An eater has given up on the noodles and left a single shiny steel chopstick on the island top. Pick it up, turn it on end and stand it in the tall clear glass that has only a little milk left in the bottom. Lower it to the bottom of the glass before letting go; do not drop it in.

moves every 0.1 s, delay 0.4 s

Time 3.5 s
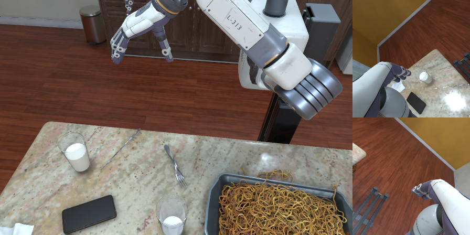C546 R467616500500600500401500514096t515488623i521606624m504606625r487607622l472604602e519592572 L479591389500600500599500486096t515512623i521394624m504394625r487393622l472396602e564591357

hold
Lm500502500
Li498500500m500519499r500511501l500502501
Li496500500m500544485r500542494l502524507
Li495500500m501555462r502564467l506554496
Lm502542456r503552448l507562468
Li498500500m502519468r502525456l504538454
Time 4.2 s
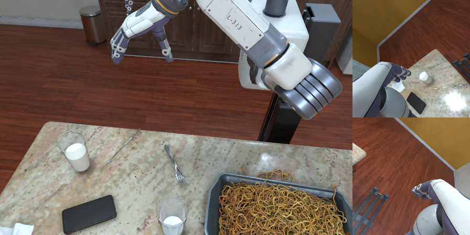C546 R467616500500600500401500514096t515488623i521606624m504606625r487607622l472604602e519592572 L479591389500600500599500486096t515512623i521394624m504395625r487393622l472396602e564591357

Lm501504487l502512462
Lm501501494r500500495l500500484
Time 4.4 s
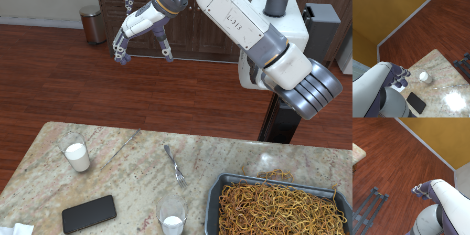C546 R467616500500600500401500514096t515488623i521606624m504606625r487607622l472604602e519592572 L479591389500600500599500486086t515512623i518395624m504427618r487422620l473410608e564591357

Lt500499500i500501500m500500495r500499495l501500494
L499505502500501500500t500489501i500511501
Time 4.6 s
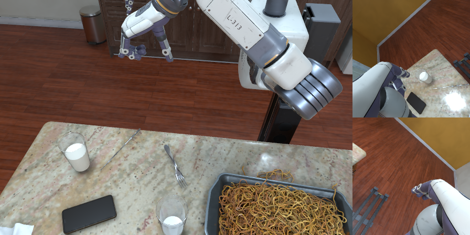C546 R467616500500600500401500514096t515488623i521606624m504606625r487607622l472604602e519592572 L479591389500600500599500486072t515512623i516396624m505454586r490460581l478458587e564591357

L497512505500502500500t500486501i500512501
L494524509500503500500t500486499i499515495
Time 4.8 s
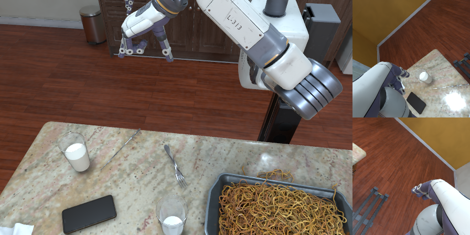C546 R467616500500600500401500514096t515488623i521606624m504606625r487607622l472604602e519592572 L479591389500600500599500486072t515512623i516395624m506456579r490461571l478461563e564591357

L491534513500504500500t500489493i500514488
L489543517500506500500t500487485i500514483
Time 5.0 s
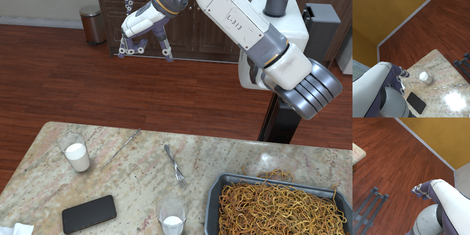C546 R467616500500600500401500514096t515488623i521606624m504606625r487607622l472604602e519592572 L479591389500600500599500486070t515511623i516396624m506456575r490460568l479461560e564591357

L488548519500507500500t500489485i501511488
L487551521500507500500t501489489i501510494
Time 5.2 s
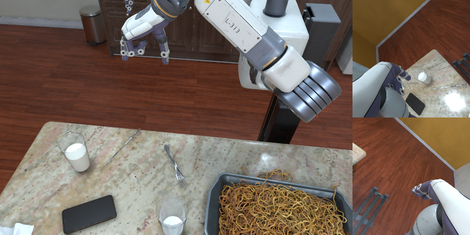C546 R468616500500600500401500514096t515488623i521606624m504606625r487607622l472604602e519592572 L478594390500600500599500484055t515501624i516406625m506456574r490460567l479461559e563592356

L488551520500506500500t501488495i501510499
L488551520501507500500t501489498i500504499
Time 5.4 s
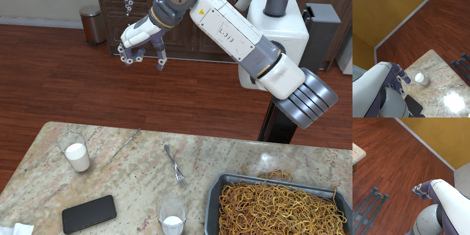C546 R467616500500600500401500514096t515488623i521606624m504606625r487607622l472604602e519592572 L476602393500600500598500481041t515493620i515417617m506456574r490460567l479461559e562595355

L488551520501507500500t501491497i501505497m500500499r500500498l500500499
L488552519500507500500t501500500i501505500m500500501r500500499l500500501
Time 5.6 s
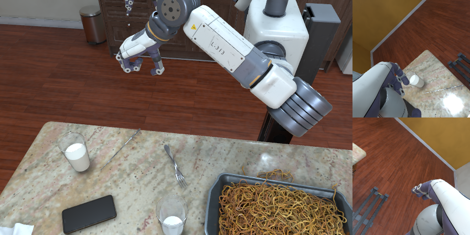C546 R467616500500600500401500514096t515488623i521606624m504606625r487607622l472604602e519592571 L474612397500600500597500476030t516485610i516424608m506456574r490460567l479461559e561599353

L489552519500506500500t501496500i501504501l500500501
L489550518500506500500t500501501i500503502m500500501l500500501
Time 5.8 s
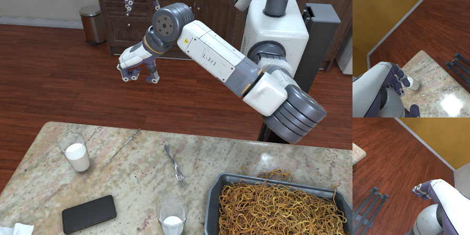C546 R467616500500600500401500514096t515488623i521606624m504606625r487607622l472604602e519592571 L471622401500600500596500472020t516478607i517430608m506456574r490460567l479461559e559603352

L489552518500506500500t500498500i500502500
L489553518500506501500t500498500
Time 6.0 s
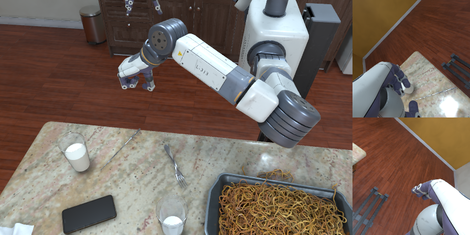C546 R467616499500600500401500514096t515488623i521606624m504606625r487607622l472604602e519592571 L469633406500600500594500467014t517473606i517432606m506456574r490460566l479461559e557606351

L490553517501506501500t501492497i502510496m500500498r500500499l500499498
L491552515501506500500t500499500i500501500m500500499r500500501l501500500
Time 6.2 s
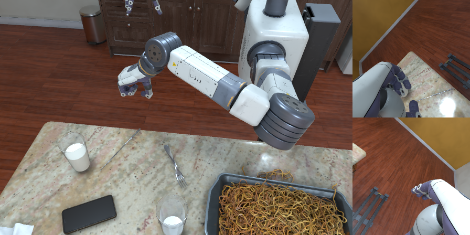C546 R467616499500600500401500514096t515488623i521606624m504606625r487607622l472604602e519592571 L467643409500600500593500463012t517473606i518435608m506456575r490460566l479461560e555608351

L491553515500506500500t501495498i501505498m500500498r500500499l501500499
L491551514500506501500t500502502i499495502m500500501r500500501l500500501
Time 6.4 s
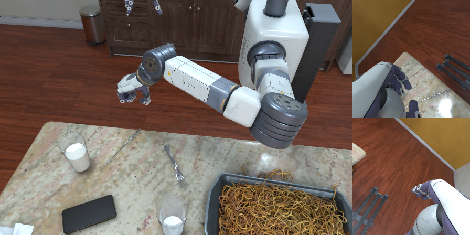C546 R468616499500600500401500514096t515488623i521606624m504606625r487607622l472604602e519592571 L464653413500600499591499459011t517472606i518436608m506456575r490460566l478461560e552608351

L492548512500505501500t500502501
L494540509500504500500
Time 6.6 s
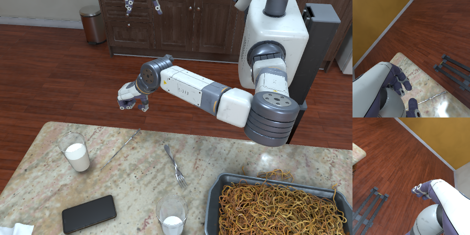C546 R467616500500600500401500514096t515488623i521606624m504606625r487607622l472604602e519592571 L462664416500600500589500455005t518468605i519441606m506456574r490460565l478461559e548607352

L496530506500503500500
L497517504
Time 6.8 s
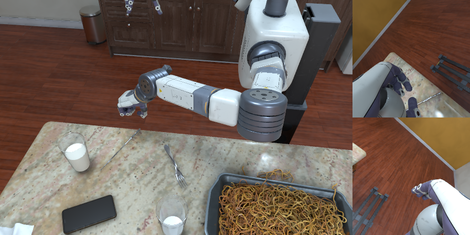C546 R468616499500600500401500514096t515488623i521606624m504606625r487607622l472604602e519592571 L461675419501600500587499452004t518467605i519441606m506456573r490460565l479461559e543606354

hold
L500501500
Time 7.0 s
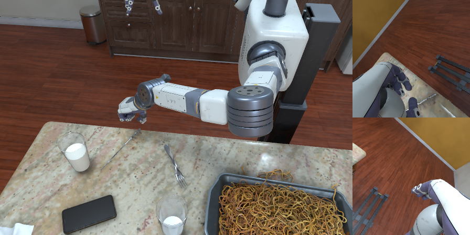C546 R467616500500600500401500514096t515488623i521606624m504606625r487607622l472604602e519592571 L459685422500600500586500449007t518469606i518437608m506457574r490460566l478461560e538606357

hold
hold
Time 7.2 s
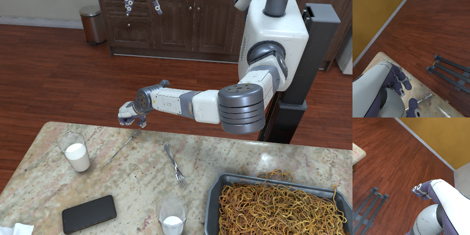C546 R467616500500600500401500514096t515488623i521606624m504606625r487607622l472604602e519592571 L459690423501600500585499447008t518470606i518436608m506457574r490460566l478461560e534606359

L500509500
L500519500
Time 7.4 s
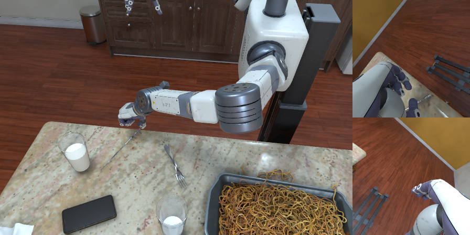C546 R467616499500600500401500514096t515488623i521606624m504606625r487607622l472604602e519592571 L458691423500600500585500447008t518470606i518436608m506457574r490460566l478461560e532606359

L499527499
L499528499
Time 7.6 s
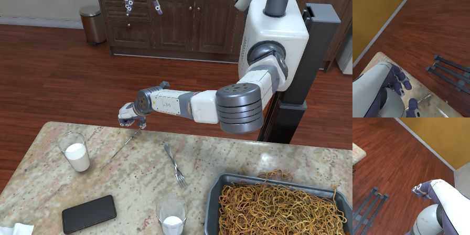C546 R468616500500600500401500514096t515488623i521606624m504606625r487607622l472604602e519592571 L458691423500600500585500447008t518470606i518436608m506457574r490460566l478461560e533606359

L500523499
L500515500
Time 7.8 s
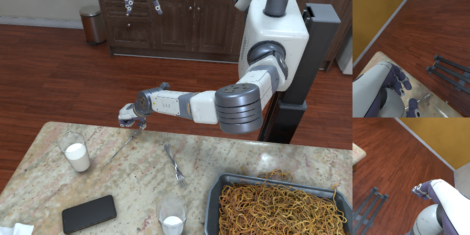C546 R468616499500600500401500514096t515488623i521606624m504606625r487607622l472604602e519592571 L458693423500600500585500447008t518470606i518436608m506457574r490460566l478461560e532606359

L500507500
hold
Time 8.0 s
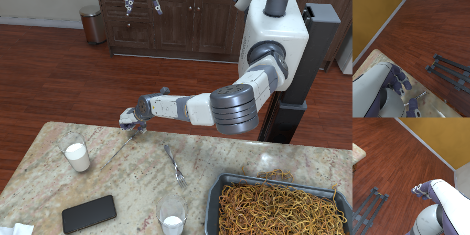C546 R467616500500600500401500514096t515488623i521606624m504606625r487607622l472604602e519592572 L458699423500600500585500447008t518470606i518436608m506457574r490460566l478461560e530608360

L501501500500501500500
hold
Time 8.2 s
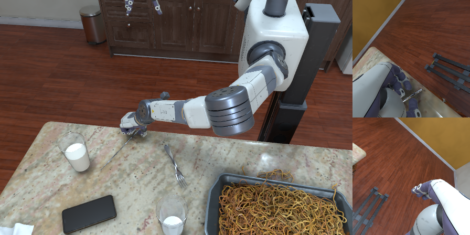C546 R467616499500600500401500514096t515488623i521606624m504606625r487607622l472604602e519592572 L458703423500600500585499447008t518470606i518436608m506457574r490460566l478461560e528610361

Li499499501
hold
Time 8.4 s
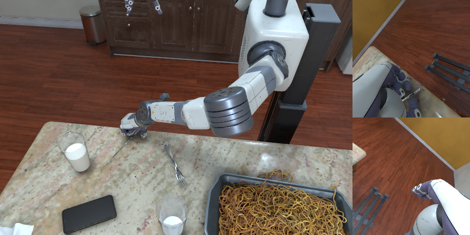C546 R468616499500600500401500514096t515488623i521606624m504606625r487607622l472604602e519592571 L458704423500600500585500447008t518470606i518437607m506457574r490460566l478461560e527610361

Lt500495500i500504501
hold
